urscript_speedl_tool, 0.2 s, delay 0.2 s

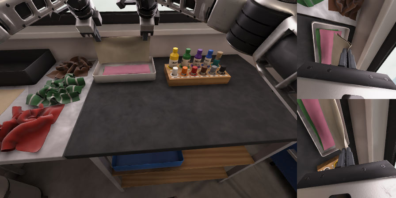R -14 181 562, -7 83 55, -6 -55 83, 3. L -215 181 549, -2 84 55, -5 -55 83, 2. Base. Head -8 45. Camera 368, 0 71 71, 100 0 0

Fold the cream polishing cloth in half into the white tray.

speedl(in_tool([-0.004, 0.064, 0.068, -0.28, 0.01, 0.00]), a=5) # right
rq_move(248) # right
speedl(in_tool([0.001, 0.065, 0.063, -0.28, 0.00, 0.00]), a=5) # left
rq_move(248) # left
set_base([0.000, 0.000, 0.00])
set_head([0.00, 0.00])
